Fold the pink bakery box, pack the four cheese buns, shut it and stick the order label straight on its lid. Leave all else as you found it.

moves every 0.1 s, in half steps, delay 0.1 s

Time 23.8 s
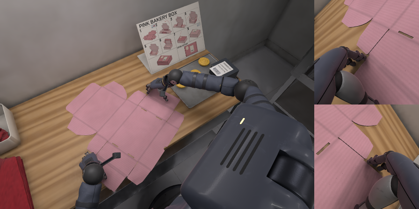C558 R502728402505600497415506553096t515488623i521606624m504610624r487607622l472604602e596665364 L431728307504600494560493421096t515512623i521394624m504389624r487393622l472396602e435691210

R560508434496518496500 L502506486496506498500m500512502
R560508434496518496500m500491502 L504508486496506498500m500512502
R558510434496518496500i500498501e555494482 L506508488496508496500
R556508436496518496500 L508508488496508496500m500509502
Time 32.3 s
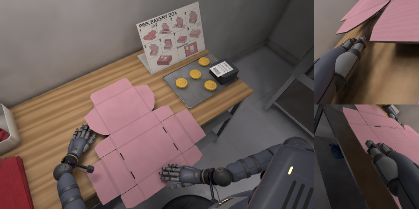C558 R525746293473596503406473520030t556604575i526643597m504654601r482646596l461620588e635688312 L410742340499593537487537408029t555396574i527357597m504347602r483358601l460379588e445691235

R500494500t501500500r500500499 L521500527502502502500
R498476502r500500498 L512500514
R496460504500502498500m500501500r500500498
R496454504r500503495
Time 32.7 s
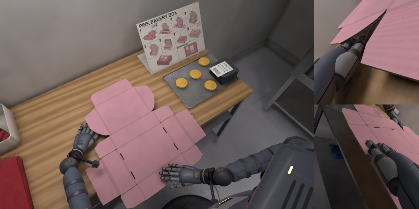C558 R524742293473596503406473521030t557604575i526643597m504653603r483643600l460621588e635687313 L413742344499592538486538408029t555396574i527357597m504347602r483358601l460379588e446691238

R488458512500506500500t499500500r500503496
R467472535500512502500m500500499 Li500500501
R446486556500518502500m500501498e453520519 L502498500
R434492568500520502500m500501499 L502500500500502498500
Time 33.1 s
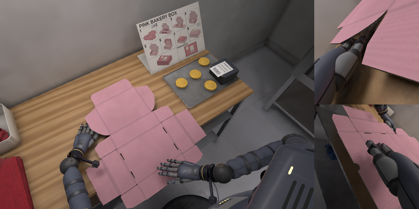C558 R519735298473596504408473527030t555604575i526643597m504653602r483644599l460621588e630689316 L413742344499592538486538408030t555396574i527356597m504347602r483358601l460379588e446691237

R432494570500520502500m500500501
R436500566502520502500 Li500500499
R450510555502518500500
R473532531 L500496500i500500499
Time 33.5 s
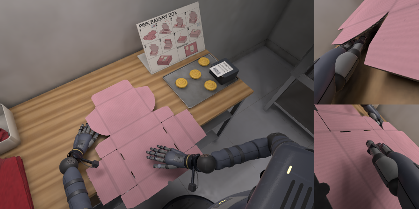C558 R505735313473596509413472540030t555604575i526643597m504654602r483643600l460621588e617694318 L414742344500592538486538409029t555396574i527358599m504347602r483358601l460379588e446691238

R492550512 Li500497496l500501500
R502552500500500500500e498508488 L502498500i500497496
R504542496498500498500m500497502r500501499 Li500497497
R504530494m500497503r500496504 Ll499496495
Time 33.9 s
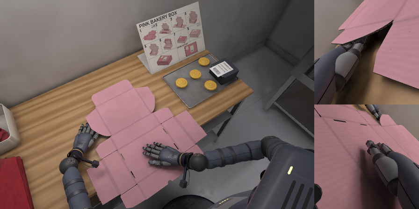C558 R503743316472596510414471542032t555604575i526644596m504656599r483646596l460621587e617696315 L414742344500592538486538409028t555396574i526359600m504347602r483358601l461382591e446691238

Rm500496504r500496504l500501498 Li501497496
Ri501498503m500496504r500497503
Rm501496505r500496504l500500498 Li501498497
Ri501496505m501496504r500496504 Li501498496
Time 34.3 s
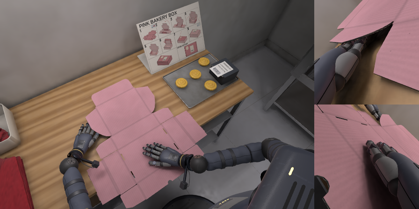C558 R503744316471595512415469542033t555604575i526646594m504657596r482648593l460623585e617697314 L414742344500592538486538409029t555396574i526357597m504347602r483358601l460380588e446691238

Rm501496505r500496504l500500498 Li501499497
Ri502495506m501495506r500497503l500500498 L506492500496504498500
Rm501494508r501496505l500500498 L524474497488514496500i501498497
Ri502495506l500500498 L538460493486522494500i501497496
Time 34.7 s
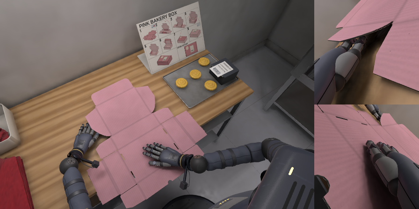C558 R503744316471595511415469542033t555604575i526646594m504657596r482648593l460623585e617697314 L414742344501593538485537408029t555396574i527356595m504347602r483358601l460379588e446691237

Rr501495506l500500497 L544450491494526494500
Ri502494507m501492509r500494507l500501496 L544448487502530496500t502500500
Rm501491510l500500498 L547448483506532496500t504500499i499502503
Rm501491511r500493508l500500499 L549450479508532496500i499504506
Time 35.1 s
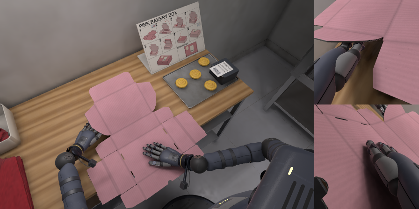C558 R503744316470595511415468542033t555604575i526646594m504657597r482648593l460623583e617697314 L424730341512594532467534412030t551395575i528353591m504347602r483358601l460379588e441688235

Ri502494507m501489512l500501500 L549454475506534496500t506501498i499502504
Ri502493507m501491511r501493508l500501501 L549462469506534498500t504500498i500501503
Rm501489513r501494508l500500501 L549474463506534500500
Ri502493507m501488513r501493508l500498503 L551490455504534502500t504501499i500501501
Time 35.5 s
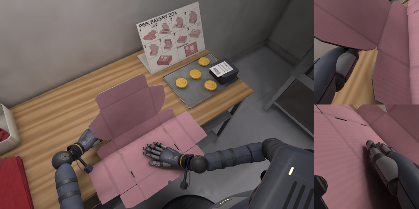C558 R503743316470595511415468542032t555604575i527644596m504656599r482646595l460625582e617697314 L435721335522592533448539424029t553395574i527355596m504347602r483357601l460379588e440688231

Rm501490511r500492509 L553504454504530506500i500500499e497504466
Ri501493507r500491510 L547520455506526508500i500499498
L539536463506522510500t506502500i500498497
Rm501490510 L527544475504518512500t506503500i500498497
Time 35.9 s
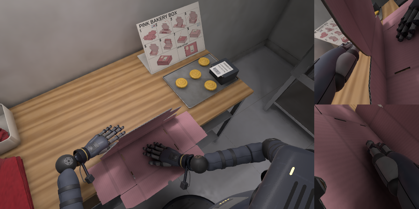C558 R503743316469594512415467542031t555604575i527643597m505655601r483645597l460623585e617697314 L446723326524592531431539439027t554395573i527358599m504347602r483357601l460379588e441690224

Ri501494507r500493508 L514546484502512514500t506503501
Ri501495506m501490510r500493507 L500526498500504506500t503502501
Ri501494506m500488511 L483482518498492494500t500501502
Ri501495506r500492508 L467454535496480486500t502502502l500501500
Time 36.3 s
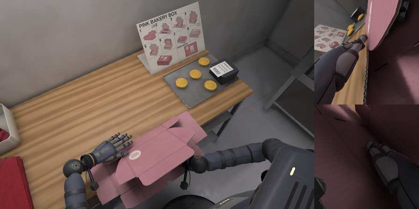C558 R503743316469594512415467542030t555604575i527643598m505654601r483645598l460623585e617697314 L449729323521593531426536444028t558396573i527359600m504347602r483357601l460379588e441690224

L451456547494470486500
Ri500495505m500488512 L440476552494466490500
Ri500496504 L437500550494464494500l499496495
R506520498 L435520542494464498500
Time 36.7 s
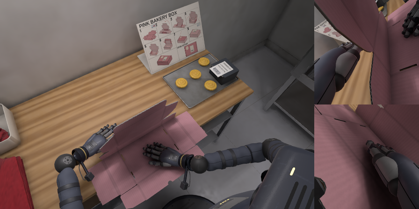C558 R502743316469594512415467542030t555604575i527643598m505653601r483645598l460623585e617697314 L440721331523592532441539430030t558397575i526359600m504347602r483357601l461382591e440688229

R504514500 L431532530494464502500t499500500
R502508502494500488500r500493507 L430538516494466504500t498499500
R498500504494500490500i500496503 L428540498494470504500t497499500
R498490502494500492500i500496503 L429530474494476504500
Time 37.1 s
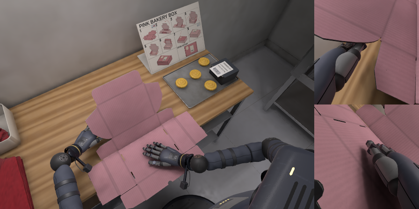C558 R502742316470595512415468541028t555604575i527641600m505652603r483643600l460623585e617697315 L425727338515593532461535415029t558397575i526359600m504347602r483357601l460380588e440687233

R502480500496500494500i500498501m500492508 L434506444496484504500
R508470494498502498500i500504497m500493506r499497502 L438482422496490502500
R514462488502502502500i500505496m499494505r499504495 L445472412496492502500
R518460485504504506500i500505495m499505495r500507493 L462462415496496502500e472478421
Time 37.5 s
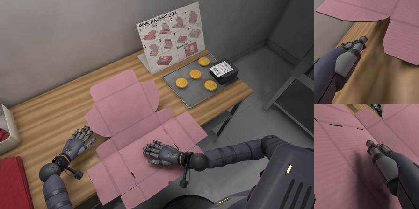C558 R503736316471595511415469542023t555604575i527641600m505642613r482637605l460623585e618695316 L409728325509595530473531409029t556397575i526359600m504347602r483357600l460380588e436685221

R520466485508510510500m500509492 L494450422492504502500
R521472483512514512500m500510491 L522440427490512504500
R523474481512514512500m500507493r500501499e525510459 L538434429490516504500
R523474483512514512500e523508461 L546434431488516504500
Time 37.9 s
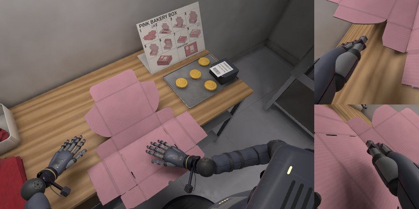C558 R506730313466592518420461546028t556604575i527644597m504650606r482644598l460623585e622697311 L408719310507596525470526408029t556397575i526359600m504347602r483357600l460380588e432681207

R521476483512514514500e521510455 L552438439488516504500
R521476483514516514500e521510451 L563454460490518504500
R521474483514516514500e519508453 L578478494490518504500
R521476483512514512500e517508454 L593500523490516504500
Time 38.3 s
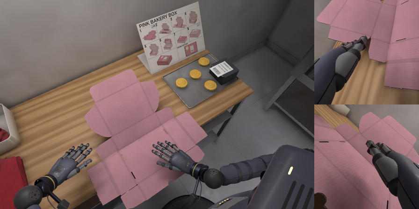C558 R512723309459585532431447550030t555604575i527644596m504653602r482645598l460623585e628699299 L421705297506599516457517412029t556397575i526359600m504347602r483357600l460380588e428672195

R520478485512514512500e515506456 L601510539492516504500
R520476485512514512500 L601512543492516504500
R519476483514514514500 L601512543492516504500
R519476483514516514500 L603512541494518504500
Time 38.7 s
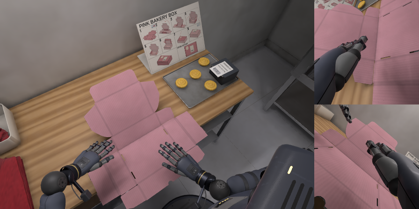C558 R516717306455577544443437552030t555604575i527644596m504653602r482645598l460623585e631700290 L442708304504600508446509416029t556397575i526359600m504347602r483357600l460380588e430678207

R521476483512516512500 L603512541494518504500
R520476485512514512500 L603512541492516506500
R518476485514514514500 L603514543492516506500
R514482486510512510500 L583510534494514504500
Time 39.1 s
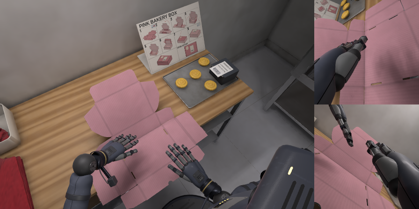C558 R520712303453568556455427551030t555604575i527644596m504653602r482645598l460623585e633700282 L465710313501600502435502424029t556397575i526359600m504347602r483357600l460380588e434684223

R508490492506506504500 L542504517
L510500502
R498502500500500500500
R500502500
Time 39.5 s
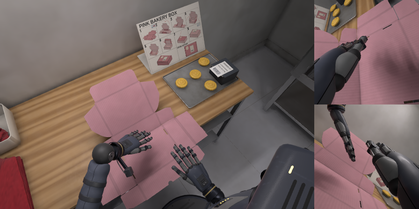C558 R522710301453564561460423550030t555604575i527644596m504653602r482645598l460623585e633700280 L473711316500600500432500427029t556397575i526359600m504347602r483357600l460380588e436685227

hold
hold
hold
hold
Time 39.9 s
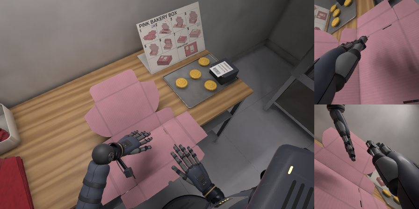C558 R522710302453564560460423551030t555604575i527644596m504653602r482645598l460623585e633700280 L473711316500600500432500427029t556397575i526359600m504347602r483357600l460380588e436685227

hold
hold
Lt502501500i500501500r500499498
Lt517516509i498508508m500505505r500500499
Lt522544527i497517514m500515513r502510508l501499499
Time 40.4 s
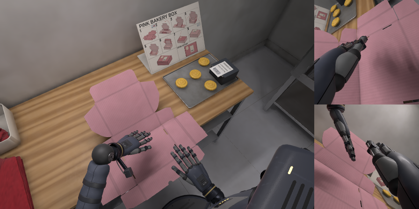C558 R522710302453564560460423551030t555604575i527644596m504653602r482645598l460623585e633700281 L473711316500600500432500427028t557397575i526360602m504347602r483358601l460380588e436685227

Lt504573543i496524517m500529519r503517513l505506506
Lt462590542i497522514m500534516r504529516l509511510
Lt441578524i498517508m500527510r503523510l509513511
Lt454546508m500516505l506508506
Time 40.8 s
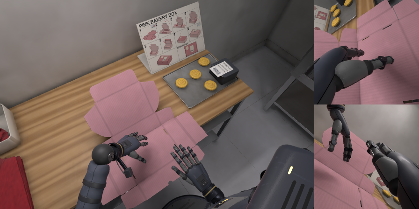C558 R522710302453564560460423551030t555604575i527644596m504653602r482645598l460623585e633700281 L473711316500600500432500427068t567463617i522386621m504374621r486377617l465386595e436685227

Lt474522497m500510502r500505500l503504503
Lr500502500
Ri500499501 Lt494504498
Rt512491505i498494507m500497503
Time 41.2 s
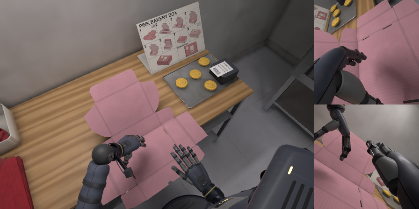C558 R522710302453564560460423551030t555604575i527644596m504653602r482645598l460623585e633700281 L473711316500600500432500427096t518510624i521394624m504393625r487393621l471395602e436685227

Rt523465522i497485515m500485512r501494506l501498502
Rt513435540i495471523m500470519r503484514l504495506
Rt477412545i496470520m500468517r504473519l508488513
Rt445416531m500473511r504474516l510486513
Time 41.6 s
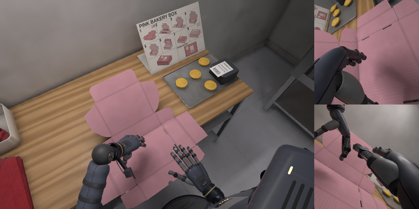C558 R522710302453564560460423551052t576561603i523624615m504632618r484634607l462620588e633700281 L473711316500600500432500427096t515512622i521394624m504393625r487393621l472395602e436685227

Rt446444512i499488505m500482505l508487511
Rt469471499i499495502m500488502r501487505
Rt489488497l502497502
Rt494495498l501499501
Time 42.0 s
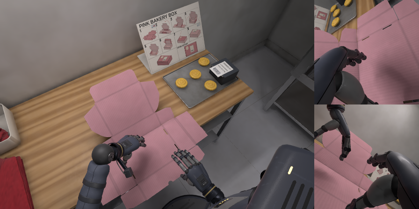C558 R522710302453564560460423551096t520491624i521606624m504608625r487610621l471605602e633700281 L473711316500600500432500427096t515512622i521394624m504393625r487393621l472395602e436685227

hold
R504512490506502504500 L502520498
R513536468516502512500 L506562494500502500500
R513556460522500517500 L508582492
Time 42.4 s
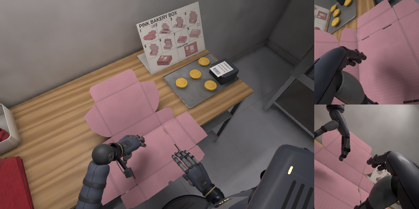C558 R522712300452561563463421548096t516488623i521606624m504607625r487607621l472605602e633700279 L473715316500600500432500427096t515512622i521394624m504393625r487393621l472395602e437687226

R501572476522500517500 L504564494
R484566506514500512500 L502542498
R471536535506500504500 L500532500
R471496545498500498500 L500524500
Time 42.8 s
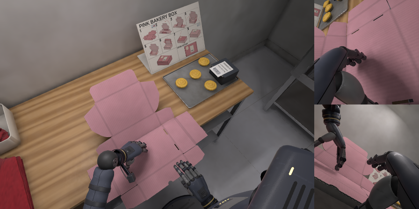C558 R521725298446547570472412537096t515488623i521606624m504607625r487607621l472604602e628703280 L474728315500600500431500427096t515512622i521394624m504393625r487393621l472395602e440690223

R479464533490500492500
R485448524484502488500e506498506
R483446528478502483500 L498510498
R477450537475502481500t500503501
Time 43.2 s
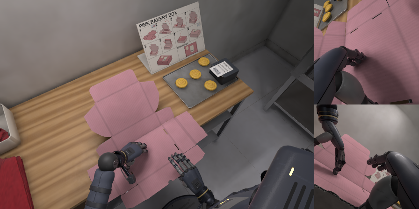C558 R517718304450556566466417545096t515484622i521606624m504607625r487607621l472604602e628703282 L474728315501600502431502427096t515512622i521394624m504394625r487393621l472395602e440690222

R473458541473504481500t501506502 Lm500500501
R469466545473504479500t501507503
R467478549471504479500t502508503
R464486551471504479500t503509503 Lm502501501
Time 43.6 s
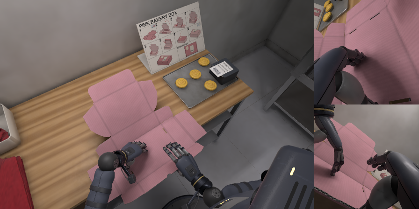C558 R512710313462575553456434561096t513483621i521606624m504607625r487607621l472604602e619707281 L474728315501600502432502427096t515512623i521394624m502392625r487393621l472395602e440690222

R466494551473506481500t504510503e423518528 Lm503502502
R469504549473506481500t504510503 Lt501500500
R471514547474506483500 Lt501499500m504502502
R471520547476504483500t504509503 Lt501500500
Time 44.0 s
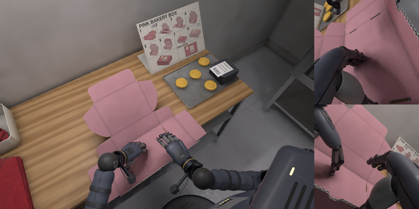C558 R507710321473588539450453573096t514486622i521606624m504607625r487607621l472604602e607709286 L474728315501600502432502427096t515512623i521394624m502392625r487393621l472395602e440690222

R473522547476504485500e441500538 Lt500501500m504503501
R487524534476504485500t504510503e461494551
R516528504476504483500e489492536
R537530483474502483500t502507501e510496508
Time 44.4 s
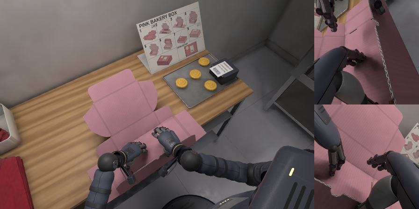C558 R503714328486597521447475581096t517490624i521606624m504607625r487607621l472604602e595709295 L474728315501600502432502427096t515512623i521394624m505392625r487393621l472395602e440690222

R539528477472502485500t500504500e514500494 Lm501504501
R535528483472502489500t498502500
R526532491470502491500t498499499
R520532495472502493500t497498499 Lm501505501
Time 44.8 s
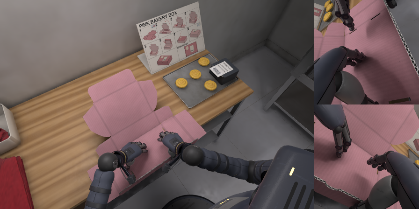C558 R511720323495600500446497584096t518494624i521606624m504607625r487607621l472604602e598709294 L474728315501600502432502427096t515512623i521394624m505392625r487393621l472395602e440690222

R512530496480500495500
R508530498488500498500t498500500
R504530500 Lt499499500m501505501
R502528502498500498500t499501500
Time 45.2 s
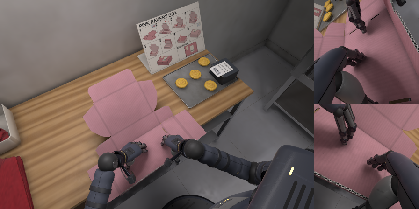C558 R513725321498599487446510584096t516491623i521606624m504607625r487607621l472604602e600709293 L474728315501600502432502427096t515512623i521394624m504392625r487393621l472395602e440690222

Lm501506501
Lt500501500
hold
R500518504m499500501 Lm501506502
